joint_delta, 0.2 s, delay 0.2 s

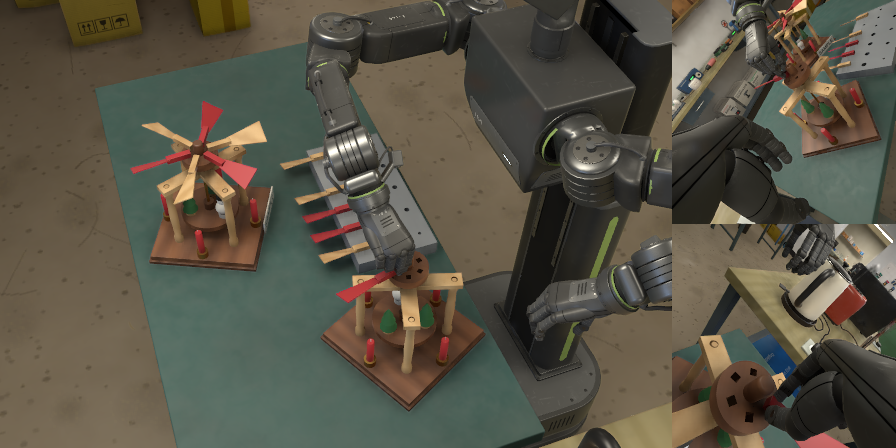R joints 99 -3 -87 78 115 -58 -27, 404 218 222, -1 4 -100, -25 97 4, 0, tips 14 30 104, 13 47 106, 6 38 53, -8 36 47, -18 35 43. L joints 72 137 -60 128 136 -67 -44, 235 423 262, 0 0 -100, -82 58 0, 36, tips 12 -15 104, 18 -63 105, 3 -64 105, -10 -64 102, -23 -66 92. Torso joints 662. Base. Camera 739 935 1233, -21 -62 -75, -94 33 -1

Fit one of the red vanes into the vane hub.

R498499483501505515494499t504530484i507468480m500500499r500500500l500500500 L499498499499499501500501t500500500i500500500m500500500r500499500 B500500500
